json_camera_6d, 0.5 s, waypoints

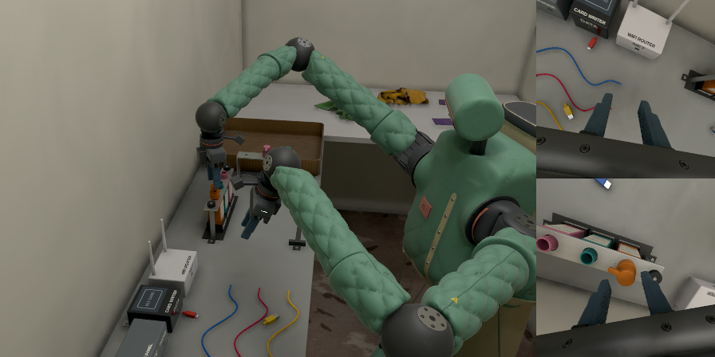R -166 5 1535, -1 87 50, 41 46 -79, 42. L -55 127 1272, -42 76 50, -2 -56 83, 37. Camera 948, 0 -87 -50
{"right": {"position": [-0.166, 0.005, 1.535], "rotation": [0.913, -0.195, 0.358, 0.407, 0.461, -0.788], "gripper": 0.042}, "left": {"position": [-0.055, 0.127, 1.272], "rotation": [-0.907, -0.341, -0.248, -0.019, -0.556, 0.831], "gripper": 0.037}}

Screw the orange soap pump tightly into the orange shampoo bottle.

{"right": {"position": [-0.166, 0.027, 1.548], "rotation": [0.121, -0.497, 0.859, 0.993, 0.067, -0.101], "gripper": 0.042}, "left": {"position": [-0.055, 0.126, 1.273], "rotation": [-0.907, -0.340, -0.248, -0.019, -0.556, 0.831], "gripper": 0.037}}
